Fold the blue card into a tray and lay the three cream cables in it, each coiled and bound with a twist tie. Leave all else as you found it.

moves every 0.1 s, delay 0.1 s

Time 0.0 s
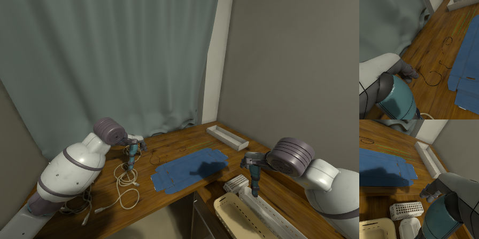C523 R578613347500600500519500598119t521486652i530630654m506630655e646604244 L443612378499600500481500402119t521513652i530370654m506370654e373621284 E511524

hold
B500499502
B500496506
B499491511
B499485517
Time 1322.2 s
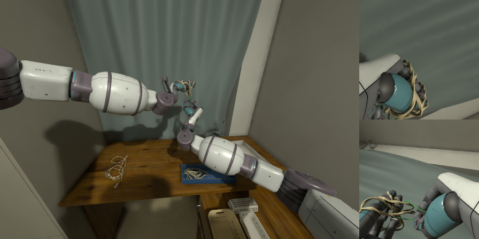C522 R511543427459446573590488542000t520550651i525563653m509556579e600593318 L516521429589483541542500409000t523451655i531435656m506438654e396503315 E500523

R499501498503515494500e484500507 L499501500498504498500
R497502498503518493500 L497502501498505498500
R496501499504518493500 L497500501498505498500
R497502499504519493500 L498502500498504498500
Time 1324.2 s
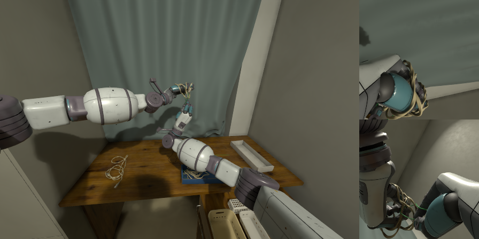C522 R511546424526438574548442435000t520550651i525563653m509556579e567598325 L514524428595474515511482402000t523451655i531435656m506438654e384529317 E500523

R498500499499517491500e495498502 L499501500498505498500
R499501499499518491500e494505499 L499502500498505498500
R498503500498518492500 L499502501498504498500t500478492i498516494m500506497
R499502500498517492500 L499501501498504498500t500479492i498515494
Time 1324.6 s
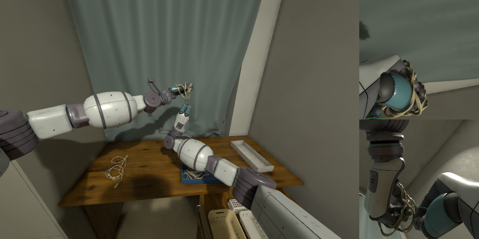C522 R511546423536435567522436427000t520550651i525563653m509556579e564598325 L514524428595472510504479402000t523450655i531435656m506437655e383539318 E500523

R499501500499517491500 L499501500498505498500t500481493i498514495m500505497
R500502500499517491500 L500502499498505498500t500479492i498515494m501505497
R499501500499518492500 L499502500498504497500t501476491i498517493m501506497
R499501500500518492500e500493503 L499501501499504497500t501477492i499516494
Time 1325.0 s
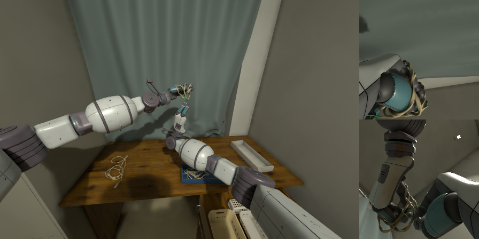C522 R511546423544432558495433426000t520550651i525563653m509556579e564597326 L514525428595470505497476403000t522450655i530434656m506438654e384551319 E500523

R499502500500518492500 L498503501498505498500t501479493i499516494m500505498
R499502500500518493500 L499503500498505498500t501476491i499518493m500506497
R499501500500518493500 L499500500498505498500t500477492i498516494e508525501
R499501500500518493500 L500502500498505498500t500479493i498515495m501505498
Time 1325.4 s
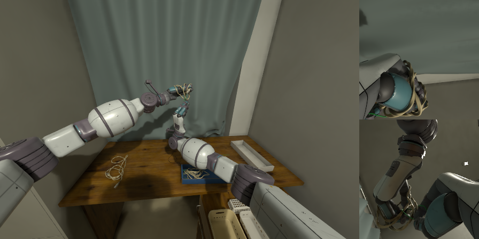C522 R511547422551427545468435431000t520550651i525563653m509556579e563595327 L513525428594467499490473404000t523450655i532435656m505438654e386562319 E500523

R500502501500518493500 L499502500498504497500t500480493m501504498
R499502501500518493500e501494502 L499502500498504497500t500477492i498515494m501505497
R499502500500517493500 L499501500498504498500t500480493i498513495m500504498
R500501500500510496500 L500501500499503499500
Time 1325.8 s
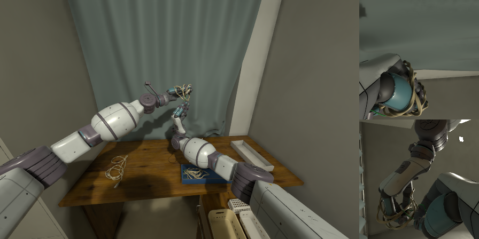C522 R510547422553421531445440442000t520550651i525563653m509556579e563594327 L513526428593464495483470406000t523451655i531436655m506439654e389571320 E500523

hold
R500500500500500500500
hold
hold
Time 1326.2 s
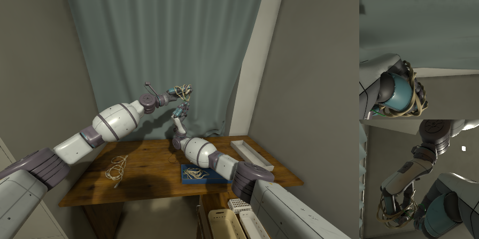C522 R510548422553420528440441446000t520550651i525563653m509556579e563593328 L513526428593463493481470406000t522451655i530436655m505439654e391573320 E500523

hold
R501501500501507497500 L500501500499502499500
R501502500502514493500 L499501500498504498500
R501503501503518492500 L499502501497505498500
R500502502503517492500 L500501500498505498500
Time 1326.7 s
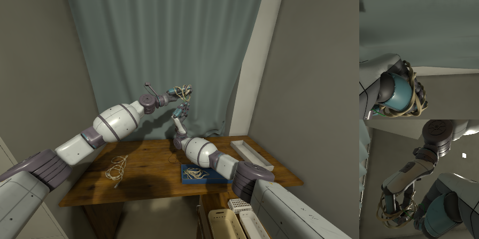C522 R510548422552417522432445451000t520550651i525563653m509556579e564593328 L512527428592462491478469407000t522451655i530436655m505439654e392575321 E500523

R500501501503517492500e507493502 L499501500498505498500
R501502500502517491500 L499502500498504498500
R501501500502517491500 L499501500498504498500
R501501500502517492500 L501501500498505498500
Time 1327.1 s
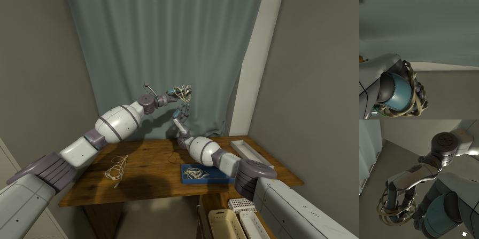C522 R510548421545411506416456468000t520550651i525563653m509556579e566590328 L512527428590459486471467410000t522451655i530436655m505439654e395578321 E500523

R501502500503517492500 L500502500498505498500
R502503500503516491500e516494499 L499502500498505498500
R502502500502516490500 L498502501498505498500
R502501500502517490500 L499501500498505498500
